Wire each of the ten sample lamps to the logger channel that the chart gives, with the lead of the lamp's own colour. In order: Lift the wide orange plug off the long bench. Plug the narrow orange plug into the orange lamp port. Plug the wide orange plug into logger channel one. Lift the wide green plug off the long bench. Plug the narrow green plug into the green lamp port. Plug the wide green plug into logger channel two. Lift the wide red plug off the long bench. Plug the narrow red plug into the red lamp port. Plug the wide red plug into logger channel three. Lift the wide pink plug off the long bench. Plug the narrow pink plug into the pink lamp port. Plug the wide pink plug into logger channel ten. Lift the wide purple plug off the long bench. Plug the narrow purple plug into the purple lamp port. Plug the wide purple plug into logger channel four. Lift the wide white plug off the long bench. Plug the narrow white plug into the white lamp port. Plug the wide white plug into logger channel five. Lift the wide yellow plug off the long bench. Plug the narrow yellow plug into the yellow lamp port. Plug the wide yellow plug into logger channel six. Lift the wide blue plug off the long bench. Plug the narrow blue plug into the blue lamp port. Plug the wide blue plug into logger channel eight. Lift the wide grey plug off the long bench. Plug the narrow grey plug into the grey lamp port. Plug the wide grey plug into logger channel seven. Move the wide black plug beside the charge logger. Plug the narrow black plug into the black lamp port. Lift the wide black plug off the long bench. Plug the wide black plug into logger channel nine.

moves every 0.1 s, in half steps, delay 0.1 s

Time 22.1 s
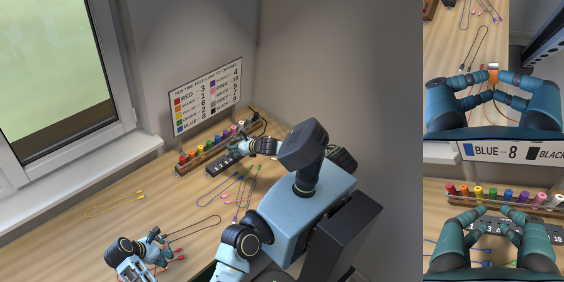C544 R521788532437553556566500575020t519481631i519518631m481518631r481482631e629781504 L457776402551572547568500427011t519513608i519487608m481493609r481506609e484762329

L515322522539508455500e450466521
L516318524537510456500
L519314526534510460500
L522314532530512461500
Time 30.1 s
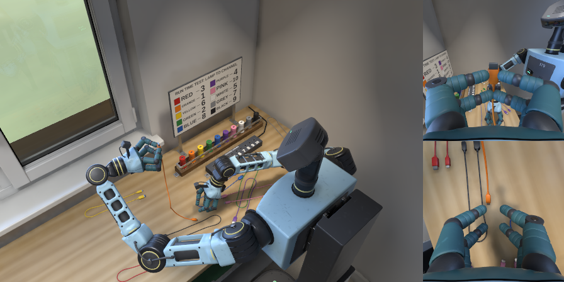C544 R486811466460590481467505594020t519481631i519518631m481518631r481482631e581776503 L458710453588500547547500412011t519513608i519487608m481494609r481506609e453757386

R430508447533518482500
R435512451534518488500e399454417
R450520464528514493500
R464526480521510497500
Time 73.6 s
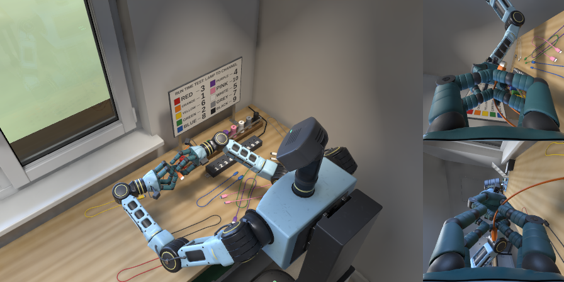C544 R462762479421504439493599515018t519482631i519516630m481517630r481483630e573785483 L464762473590498543509599486000t519504610i519494611m481495612r481505612e468779396

hold
hold
hold
hold
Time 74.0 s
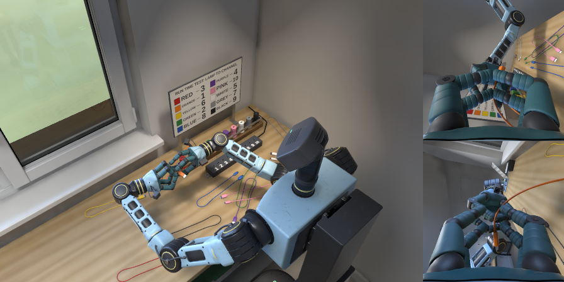C544 R461762478421504439493599515022t519481631i519519631m481519631r481481631e572785483 L464762473590498543509599486000t519504610i519494611m481495612r481505612e468779396

hold
hold
hold
hold
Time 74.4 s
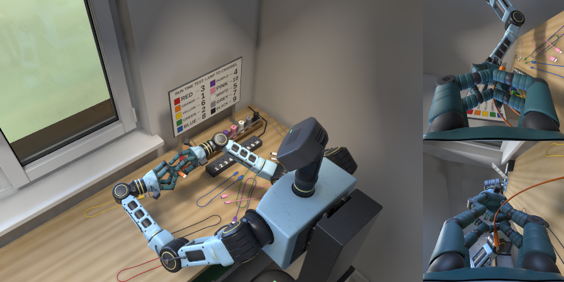C544 R461762478421504439493599515022t519481631i519519631m481519631r481481631e572785483 L464762473590498543509599486000t519504610i519494611m481495612r481505612e468779396

hold
hold
hold
hold
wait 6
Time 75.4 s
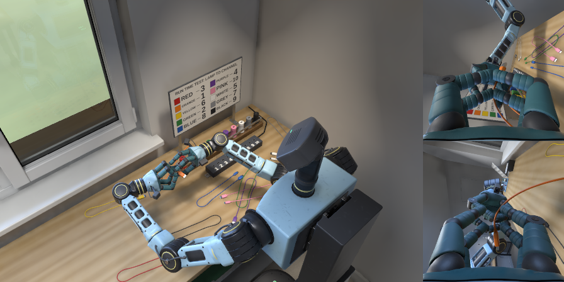C544 R461762478421504439493599515022t519481631i519519631m481519631r481481631e572785483 L464762473590498543509599486000t519504610i519494611m481495612r481505612e468779396

hold
hold
hold
hold
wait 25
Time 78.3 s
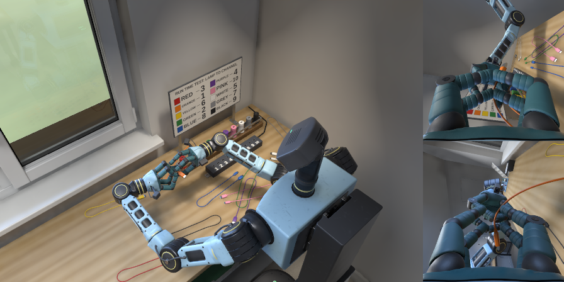C544 R461762478421504439493599515022t519481631i519519631m481519631r481481631e572785483 L464762473590498543509599486000t519504610i519494611m481495612r481505612e468779396

hold
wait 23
R506500499
R508502498
R514504498
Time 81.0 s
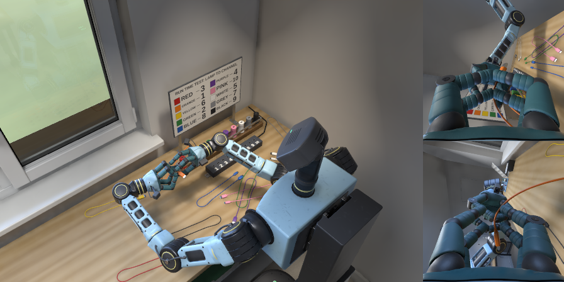C544 R461762478421504439493599515022t519481631i519519631m481519631r481481631e572785483 L464762473590498543509599486000t519504610i519494611m481495612r481505612e468779396

R519506498
R521506499
R517504499
R513502498
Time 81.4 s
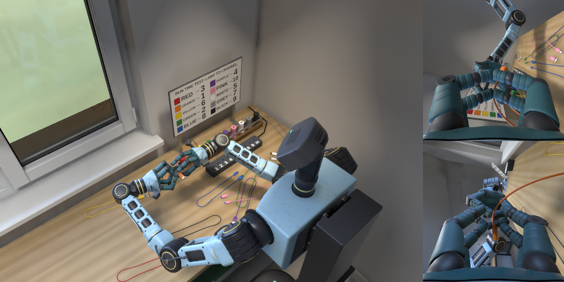C544 R464763478421504439493599515022t519481631i519519631m481519631r481481631e574786483 L464762473590498543509599486000t519504610i519494611m481495612r481505612e468779396

hold
hold
Rt500506500i500495500m500495500r500505500
hold
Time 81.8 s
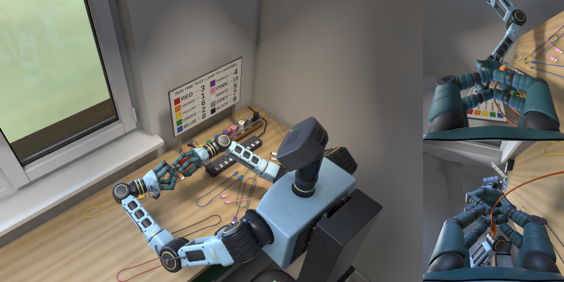C544 R465764478421504439493599515022t519481631i519519631m481519631r481481631e575787483 L464762473590498543509599486000t519504610i519494611m481495612r481505612e468779396

Rt500506500m500495500r500505500
Rt500506500i500495500m500495500r500505500
Rt500506500i500495500m500495500r500505500
Rt500506500i500495500m500495500r500505500
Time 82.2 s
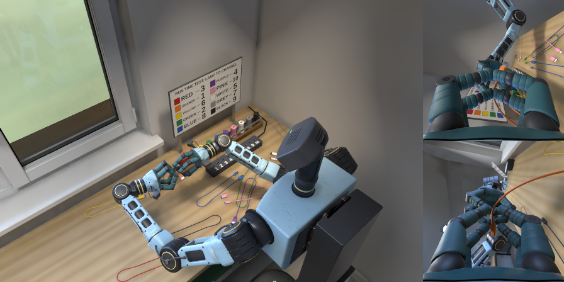C544 R465764478421504439493599515010t519487631i519514631m481514631r481486631e575787483 L464762473590498543509599486000t519504610i519494611m481495612r481505612e468779396

Rt500506500i500495500m500495500r500505500
Rt500505500i500495500m500499500r500501500
Ri500495500
Rt500502499i500499499m500497499r500503499
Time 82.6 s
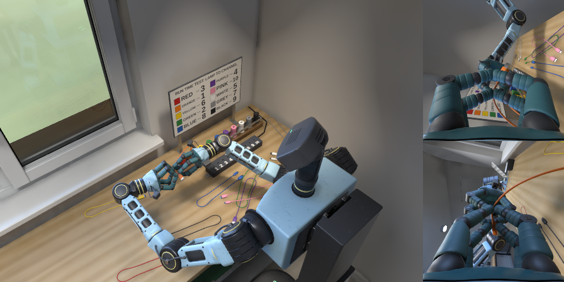C544 R465764478421504439493599515000t519494632i519509631m481511632r481489632e575787483 L464762473590498543509599486000t519504610i519494611m481495612r481505612e468779396

Rt500504497i500495497m500493497r500507497
hold
Rm500493498r500508498
Rt500504499m500493498r500507498
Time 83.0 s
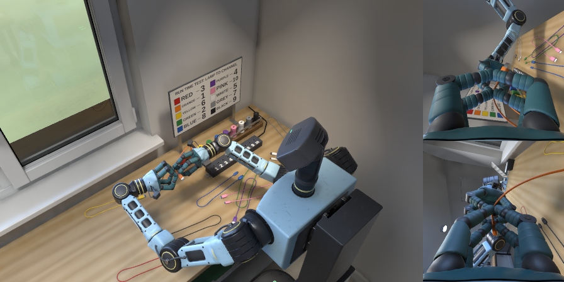C544 R465764478421504439493599515000t519495631i519508631m481510631r481490631e575787483 L464762473590498543509599486000t519504610i519494611m481495612r481505612e468779396

hold
hold
hold
Rt500503498
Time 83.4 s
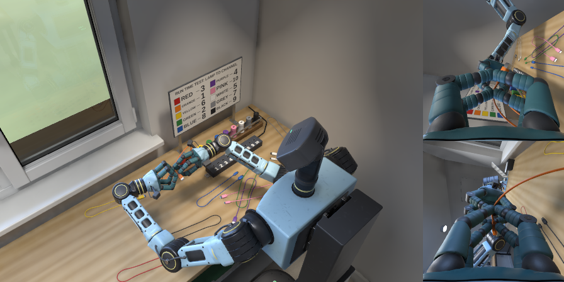C544 R465764478421504439493599515000t519496631i519508631m481510632r481490632e575787483 L464762473590498543509599486000t519504610i519494611m481495612r481505612e468779396

hold
Ri500496498
Rt500502499
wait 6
Rt500502499
hold
hold
Lt500498496i500506493m500508492r500492492
Rt500502499i500497499 Lt500508498i500495497m500495496r500505496
Lt500513499i500487498m500487497r500513497
Lt500512500i500487500m500486498r500514498
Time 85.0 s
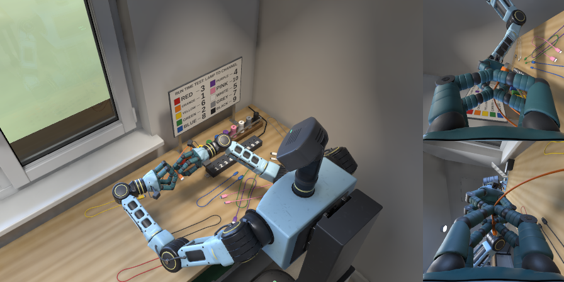C544 R465764478421504439493599515000t519495631i519508630m481510632r481490632e575787483 L464762473590498543509599486000t519506609i519494609m481494611r481506611e468779396

Lt500509501r500511500
hold
Lt500502500
Li500499500
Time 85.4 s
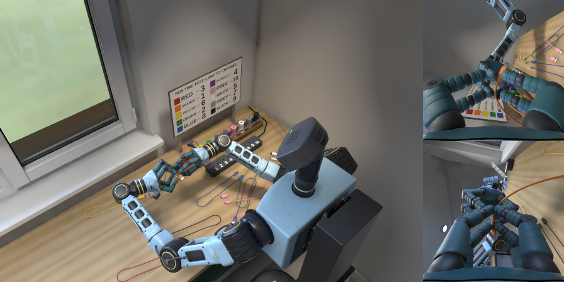C544 R465764478421504439493599515000t519495630i519508630m481510632r481490632e575787483 L464762473590498543509599486021t519519609i519482609m481481609r481519609e468779396

hold
hold
hold
hold
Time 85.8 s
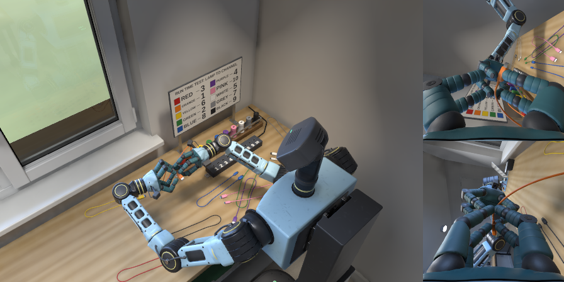C544 R465764478421504439493599515000t519495630i519508630m481510632r481490632e575787483 L464762473590498543509599486023t519519609i519481609m481480609r481520609e468779396

hold
L498498496
L489498492
L473498484e483480497
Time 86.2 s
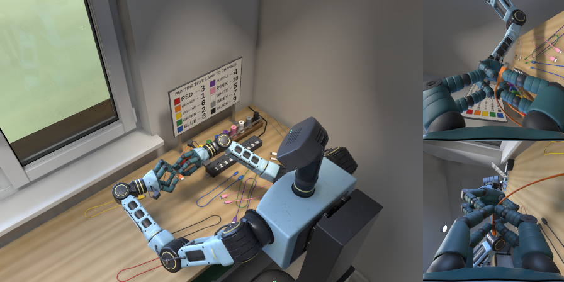C544 R465764478421504439493599515000t519495630i519508630m481510632r481490632e575787483 L464762473590498543509599486023t519519609i519481609m481480609r481520609e467779396

L461500479e474470492
L459498473497496508500
R502500499499500498500 L468494471494492516500
R504500500498502487500 L491488471489484532500
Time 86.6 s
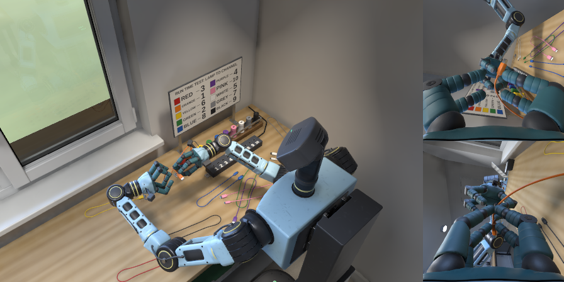C544 R465764478421504439493599515000t519495630i519508630m481510632r481490632e575787483 L459762470590499543508599486023t519519609i519481609m481480609r481520609e464775395

R504500500499502474500 L514484473485476547500
R504498500496506449500 L532480474481470558500
R504498500492508431500 L541478474478468566500
R503498501492510431500 L545478474477466568500
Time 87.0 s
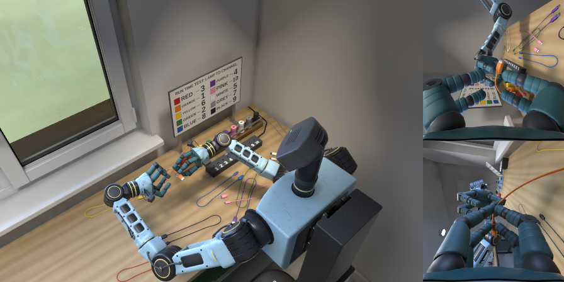C544 R465764478421512440505599514000t519495630i519508630m481510632r481490632e575786485 L458761466583521552489597479023t519519609i519481609m481480609r481520609e462774384

R504500503494508441500 L545476474478466570500
R503500501498506463500 L545478474477466568500
L546478476477466568500
L542486482480470560500
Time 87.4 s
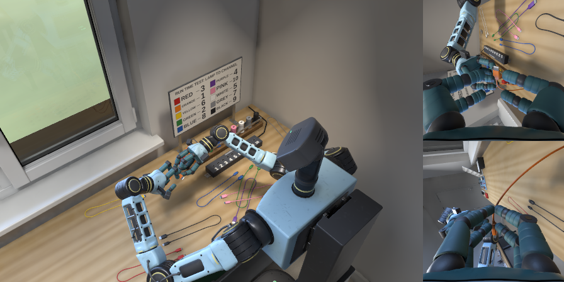C544 R465765478427536442538592509000t519495630i519508630m481510632r481490632e571779491 L464758462557554561460584463023t519519609i519481609m481480609r481520609e460769371

R504496500499500498500 L538496491485474552500
L529512506488484536500
L524526518492490521500
L517528523
